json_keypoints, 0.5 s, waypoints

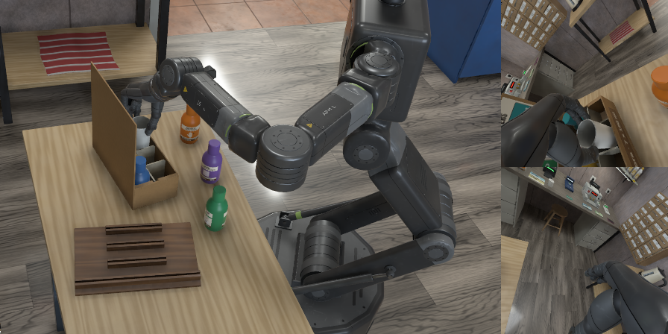R 517 -31 382, 0 0 -100, 100 0 0, 96, tips 15 -12 123, 21 106 124, 4 106 125, -13 107 122, -28 104 102. L 515 263 119, 11 14 -98, -77 64 0, 41, tips 15 -17 124, 24 -73 125, 7 -73 125, -10 -41 58, -22 -41 53. Base. Camera 238 1414 1117, 1 -73 -68, -98 -14 14
{"right": {"points": [517.3, -30.6, 501.9, 459.1, -31.0, 382.0, 575.1, -31.2, 381.8], "thumb": [14.9, -12.0, 123.1], "index": [21.1, 105.6, 124.2], "middle": [3.9, 106.3, 125.3], "ring": [-12.5, 106.7, 121.6], "little": [-28.2, 104.4, 102.2]}, "left": {"points": [501.8, 246.1, 237.4, 492.0, 282.6, 119.5, 538.7, 243.5, 119.2], "thumb": [15.2, -17.3, 124.4], "index": [24.2, -73.4, 125.1], "middle": [6.7, -73.2, 125.2], "ring": [-10.4, -41.3, 58.5], "little": [-21.8, -41.3, 52.9]}, "base": [0.0, 0.0, 0.000]}

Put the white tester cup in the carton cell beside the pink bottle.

{"right": {"points": [517.3, -30.8, 501.9, 459.1, -31.2, 382.0, 575.1, -31.3, 381.8]}, "left": {"points": [501.3, 246.1, 206.0, 497.3, 277.7, 88.0, 532.7, 248.1, 87.9], "thumb": [16.0, -24.5, 123.6], "index": [23.9, -69.8, 124.5], "middle": [6.6, -69.6, 124.4], "ring": [-10.1, -41.1, 58.7], "little": [-21.2, -40.5, 53.3]}, "base": [0.1, 0.2, 0.000]}
